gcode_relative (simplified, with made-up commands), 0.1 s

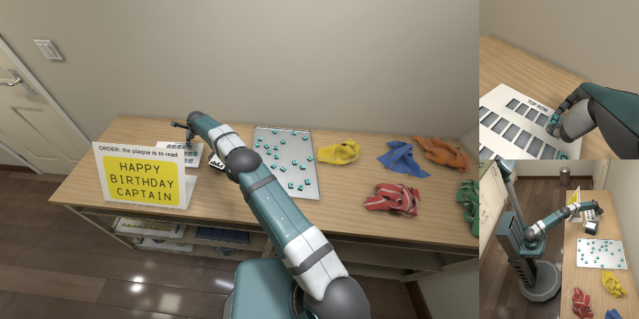R 667 519 57, -20 38 -90, 98 6 -19, 10, tips 15 29 124, 15 63 125, 7 44 63. Base. Camera 16 182 747, 63 7 -77, 12 -99 0

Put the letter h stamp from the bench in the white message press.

G91 G1 X0.0 Y0.0 Z0.0 A0.0 B0.0 C0.0 S0.0
